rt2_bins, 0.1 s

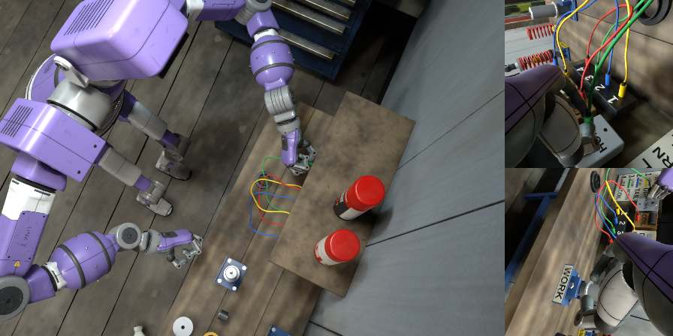R 387 -268 98, 65 -36 -67, 41 91 -8, 13, tips 18 27 107, 17 67 108, 6 44 74, -10 40 66. L 582 117 159, 86 8 -51, 6 96 26, 2, tips 17 -34 106, 18 -57 108, 6 -45 62, -10 -43 55. Base. Camera 538 -286 1320, -9 26 -96, 90 43 3

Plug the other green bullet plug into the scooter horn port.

0 128 128 128 128 128 128 220 128 128 128 128 128 128 128 128 128 128 128 128 130 128 121 128 128 128 254 128 128 128 128 128 128 128 128 128 128 128 128 128 128 128
